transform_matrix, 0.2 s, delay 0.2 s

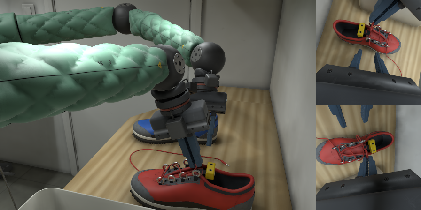R 860 -114 136, 34 -3 -94, 94 -10 34, 4. L 868 -11 127, -6 -52 -85, -99 11 0, 36. Base. Camera 863 -610 467, -15 91 -38, 99 15 -1
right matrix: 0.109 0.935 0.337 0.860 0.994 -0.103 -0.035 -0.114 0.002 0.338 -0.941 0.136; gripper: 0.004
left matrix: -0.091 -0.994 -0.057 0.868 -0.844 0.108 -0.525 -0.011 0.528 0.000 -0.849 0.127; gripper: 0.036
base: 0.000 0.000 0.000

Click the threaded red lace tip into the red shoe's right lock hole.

right matrix: 0.079 0.950 0.301 0.859 0.957 -0.157 0.243 -0.111 0.279 0.269 -0.922 0.143; gripper: 0.000
left matrix: -0.175 -0.984 -0.036 0.876 -0.794 0.162 -0.586 -0.019 0.583 -0.074 -0.809 0.152; gripper: 0.013
